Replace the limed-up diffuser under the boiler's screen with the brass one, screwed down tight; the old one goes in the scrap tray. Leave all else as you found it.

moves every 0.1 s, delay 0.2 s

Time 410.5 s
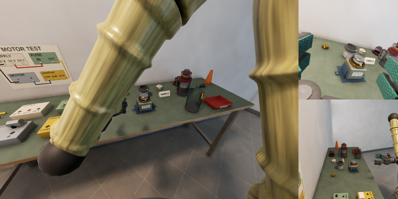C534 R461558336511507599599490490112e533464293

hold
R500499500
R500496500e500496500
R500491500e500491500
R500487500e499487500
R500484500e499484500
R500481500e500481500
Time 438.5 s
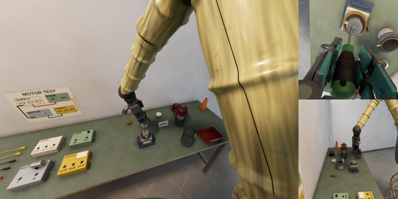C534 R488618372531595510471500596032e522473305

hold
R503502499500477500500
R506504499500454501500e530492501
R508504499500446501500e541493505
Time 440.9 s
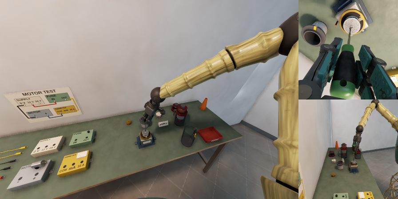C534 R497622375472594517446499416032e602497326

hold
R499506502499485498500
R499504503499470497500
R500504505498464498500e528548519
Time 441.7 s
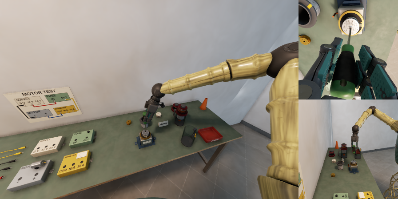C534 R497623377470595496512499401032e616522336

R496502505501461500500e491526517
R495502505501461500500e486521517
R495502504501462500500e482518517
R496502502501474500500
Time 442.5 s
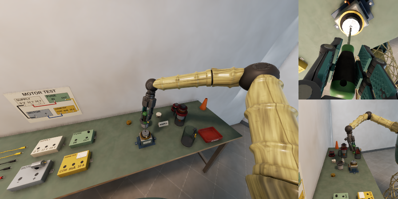C534 R496623380483595475582500443032e610536346

R497503501500487500500
R495504501500471500500
R494504501500463500500e478513514
R493504500500461500500e477513514
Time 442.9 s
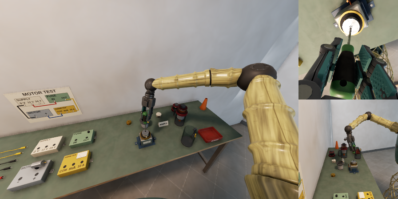C534 R495623381489595471593500462032e606537348

R493503499500461500500e477508512
R493503498500461501500e477505510
R493503497500461501500e478505509
R493503497500461501500e481503507
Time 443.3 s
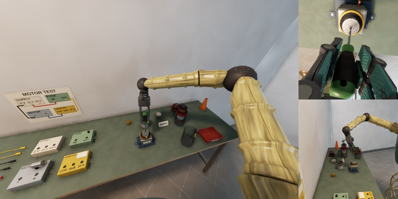C534 R492623381507595470598499521032e596541353

R494503496500460501500e484503506
R495503495500461501500e486504505
R497503496499475501500
R498503498499491501500
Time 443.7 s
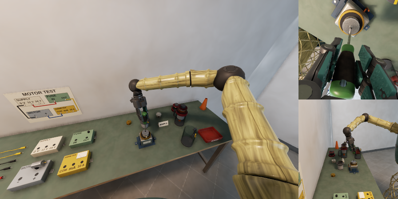C534 R490623380524595480569499573032e588541356

hold
hold
R500497499
R501492500500502501500
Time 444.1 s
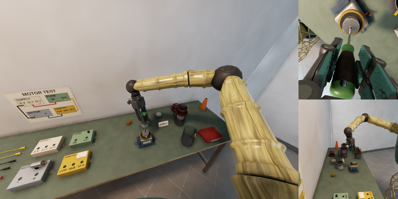C534 R489623379525595481562499578032e587541356

R502491501500512501500
R503494502499524500500e509498497
R505497503499539500500e516501496
R507500503500550500500e523500493
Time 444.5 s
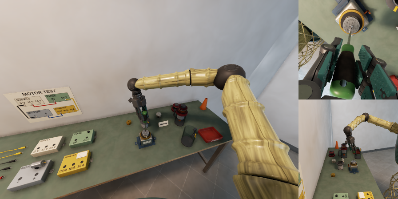C534 R490620380520595477576500566032e590540355

R509500501500555500500e531496488
R510499499500556500500e534494485
R508499497500556500500e536491482
R508499496500555500500e534487480
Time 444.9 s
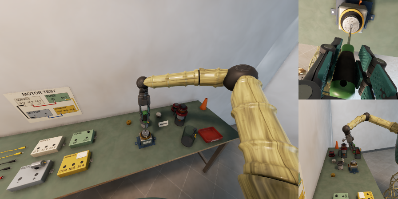C534 R494620380497595469600500491032e602538350

R507499495500553500500e530484479
R506499494500550500500e525480478
R504500493500547500500e518476479
R503499493500544500500e511472480
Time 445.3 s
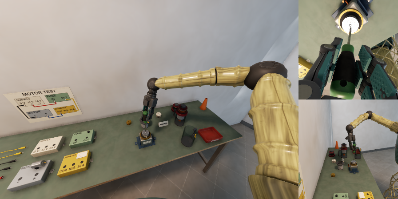C534 R497621379476595481562500422032e615531341

R502499492500542500500e504468481
R500499493500541500500e495464482
R499499493500539500500e486460483
R499499493500538499500e477456483
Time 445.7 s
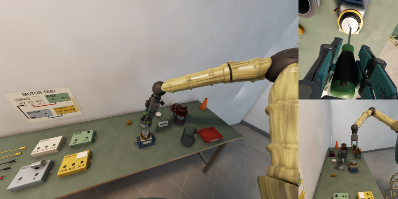C534 R498621375468595499502500400032e617517333

R498499494500538499500
R497499494500537500500
R496499494500536500500
R496500495499536500500e440453480
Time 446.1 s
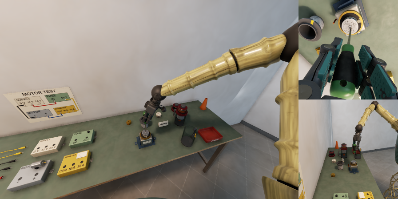C534 R498621373473595517447500415032e603496325

R495500496499537499500e434457479
R495500495500538499500e428461477
R494499496500540500500e424467475
R493499497500542500500e425475476
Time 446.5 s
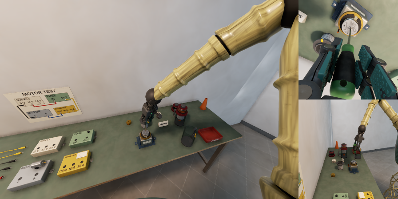C534 R496621371486595528410499456032e575477315

R492499498500546499500e427484478
R492500500500551499500e430492482
R492500501500555500500e438499488
R493500503500556500500e448505494
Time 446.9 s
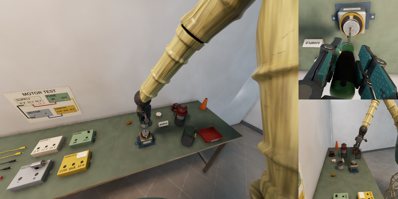C534 R493621370508595530403500525032e543469306

R495500503500543500500e465507498
R497500501500520500500e485504500
hold
hold
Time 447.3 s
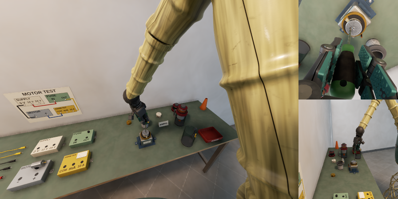C534 R491621371524595520435500576032e528471304

hold
R498500505500499500500
R498501510
R499503508
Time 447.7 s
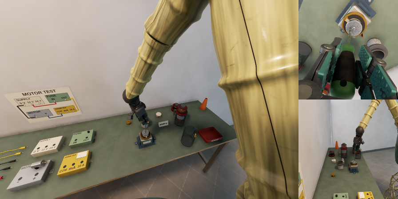C534 R491621372523595520435500576032e527472305

R500504503501499500500
R500505500501495500500
R501506498500490500500e506501504
R502505497500483500500e513499504
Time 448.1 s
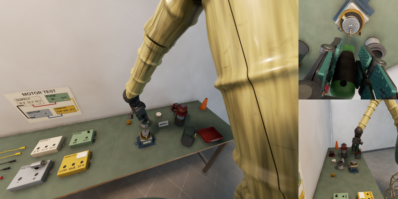C534 R490623374523595521432500574032e526473306

R503503497500477501500e517497502
R503503498499475501500
R503503498499475500500
R503503499499475499500e528501508
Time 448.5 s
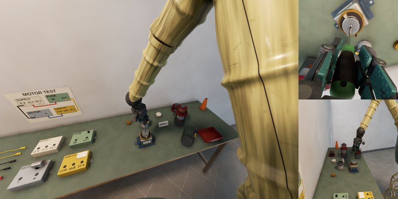C533 R491623373514595528413499549032e532472307

R503503499498475500500
R504503499498475500500
R504503499499474500500
R503503499499474500500
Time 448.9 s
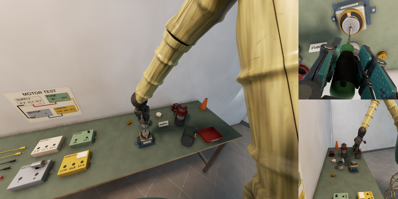C534 R493623373503595532401499514032e544471308

R503503500498477499500e542511517
R502503501498486499500
R502503500
R501503499499499500500
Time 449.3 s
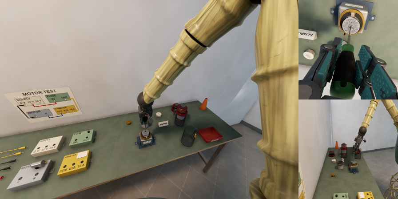C534 R494623373495595531401500483032e554472311

hold
hold
R503503501499483500500
R505503501499465500500e569527526
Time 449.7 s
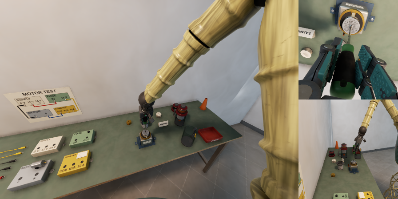C534 R494623373494595531402500481032e558473312

R507503503499460501500e584539530
R507503504499461501500e581546528
R505503504499463500500e571550525
R503503505500463499500e559552522
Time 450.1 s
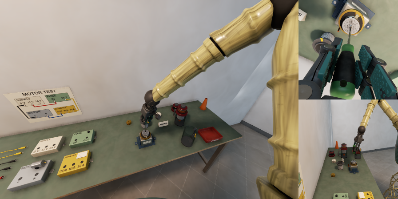C534 R496623373478595523426499432032e588487322

R502503505500463499500e550553520
R502504506500462500500e541552519
R502504506500462500500e531550518
R501504506500461500500
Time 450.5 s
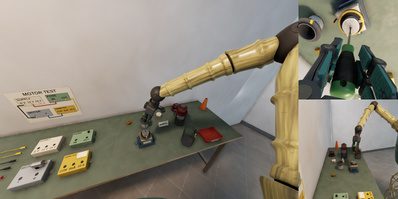C534 R497623375470595508474500403032e611509331

R499504506500459500500
R497504506501458500500e500535518
R496504505501456500500e494532519
R496503505501455500500e486527520
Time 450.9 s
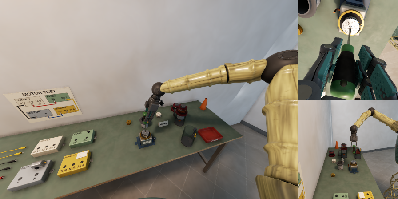C534 R497623378471595488534499406032e617527338

R494503504501454500500e480522520
R493503503501454500500e476518519
R493503502501453500500e474515518
R493503501501453500500e474512516
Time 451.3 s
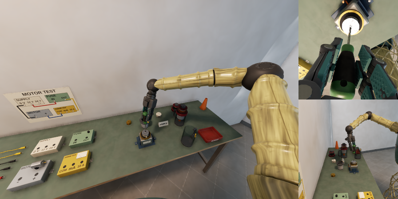C534 R495623380485595472586499449032e609536347

R493504500501454501500e473509514
R493504499500454501500e475508512
R493504498500454501500e475507511
R494504497500454501500e479504508
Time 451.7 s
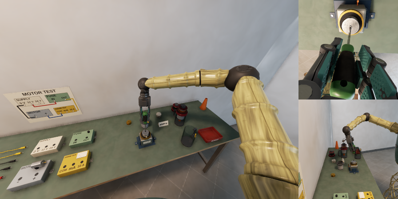C534 R493623381506595470598499517032e597540353

R495504496500454501500e483503506
R496502496500459501500e488502504
R498496498499477501500e495499501
R500492500499496501500e501498499
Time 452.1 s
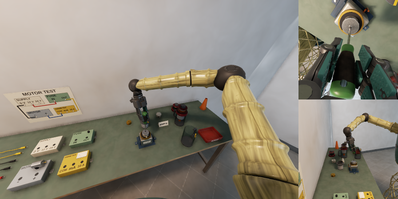C534 R490623380524595481567498575032e588540356

R502491501500513500500e505498498
R503494502500527500500
R505497503500541500500
R507499503500551500500e524498492
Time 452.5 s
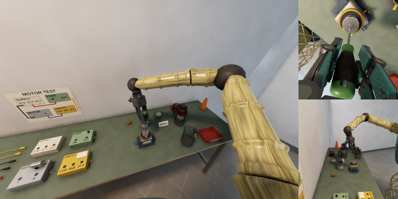C534 R491620380520595477577499563032e590539355

R509500501500555501500e532499489
R510500499500556501500e536495485
R509499497500556500500e535491482
R508499495500555500500
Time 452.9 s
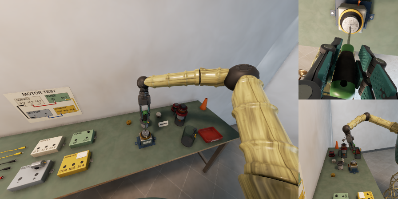C534 R494620381500595470600500498032e599539351

R506500494500552500500
R505499494500549501500e525480478
R504499493500546500500e518479480
R503499493500544500500e511473480
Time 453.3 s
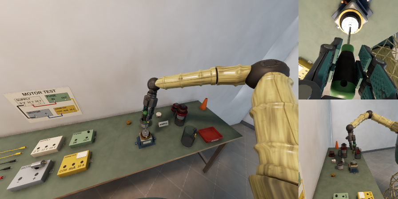C534 R497620379477595479567500426032e613532343

R502499493500543500500e504467480
R500499493500541500500e494464482
R499500493500539500500
R499500493500538500500
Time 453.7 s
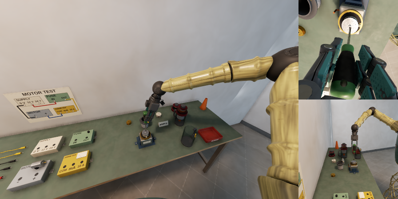C534 R498620375469595500499500400032e617516332

R498499494500537500500e466452483
R497499494499536499500e457452483
R496499494499536499500e447451481
R496499495500537500500e438451479
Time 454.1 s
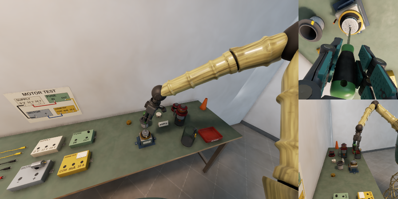C534 R498620373473595517446499416032e603496325

R495499496500537500500e431454477
R494500495500538500500e425461475
R494500496500541499500e422468474
R493499498500543499500e424476476
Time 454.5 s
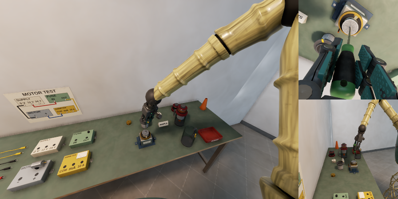C534 R496621371486595528409499459032e573476315

R492499499500547500500e427485478
R492500500500552500500e431493482
R493500501500555500500e439500488
R493500503500554500500e450506494
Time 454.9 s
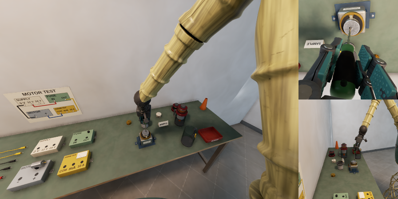C534 R493620371508595530404499529032e542469305

R494500502500538500500e468506499
R498500501500516500500e488503500
R501499500
hold
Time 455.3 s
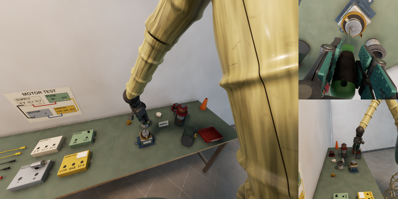C534 R491621371523595520435500576032e527471304

hold
R498501504
R498501509501500500500
R499503508
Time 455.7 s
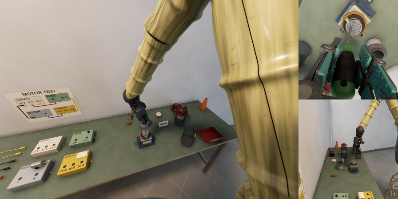C534 R491620371523595521435499576032e527471304

R500504503
R500505500500496500500
R500506499500491500500
R503505498500479500500e514498503
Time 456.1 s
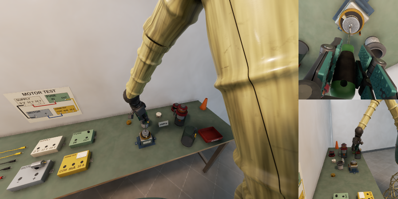C534 R491622374522595522433499574032e526473305

R505503496500465500500e529495504
R506503496499457500500e541496507
R507503498499455500500e551500513
R507503499498455499500e563506520
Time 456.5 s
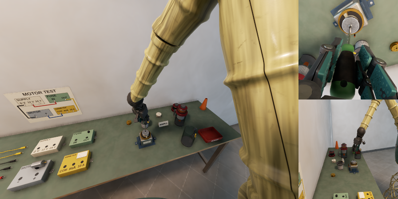C533 R492623373510595531407498536032e535470306

R506503500498455499500e573514526
R507503501498457499500e581523529
R507503502498459499500e586533532
R506503502499461499500e585541531
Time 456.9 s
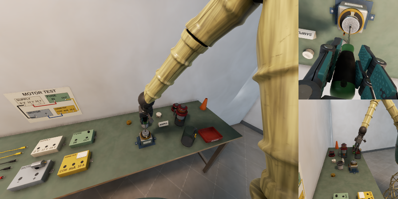C534 R495623373489595530405499470032e563474314

R506503503499462499500e578547528
R505503504499463500500e569551525
R504503505499463500500e559553522
R503503506500464500500e549552519
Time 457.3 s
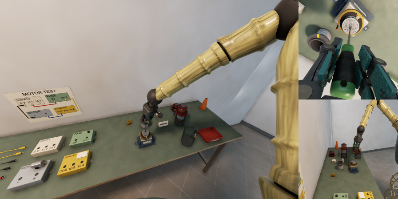C534 R497623374475595519437499423032e597493325

R502503506500463500500e539551518
R501503506500462499500e528549518
R500503506500461500500
R499503506501459500500
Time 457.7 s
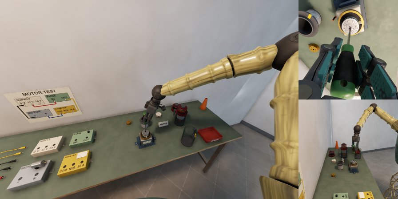C534 R498623376469595502488498401032e615515333

R498503506501457500500e500535519
R496503506501456500500e493532520
R495503505501455500500e486526520
R494503504501455500500e479521520
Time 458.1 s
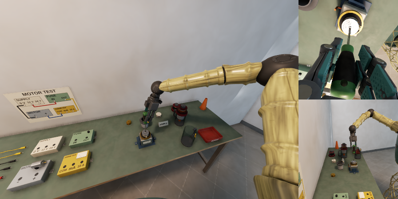C534 R497623379474595483550498413031e616530341

R494503503501454500500e476517519
R493503502501454500500e473515518
R493503501500455500500e473512516
R493503500500455500500e473510514
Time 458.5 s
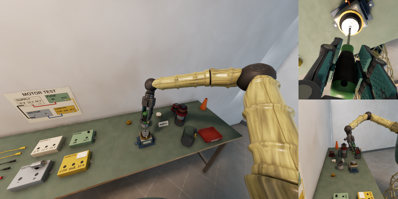C534 R495623381490595471594499465031e606538349

R494503498500455500500e474507512
R494503497500454500500e476505510
R495503497500454500500e479504508
R495503496500455500500e481504507
